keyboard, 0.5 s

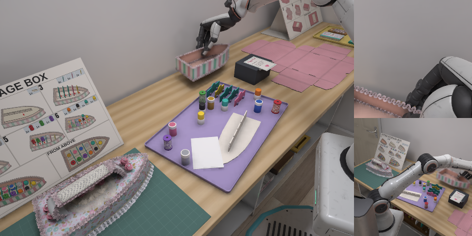R 91 480 1059, -39 86 -33, -62 2 78, 0, tips 22 54 176, 31 74 178, 5 73 178, -18 68 172, -39 73 155. Base. Camera 570, -3 64 77, 100 5 0

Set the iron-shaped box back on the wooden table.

> f45 w1
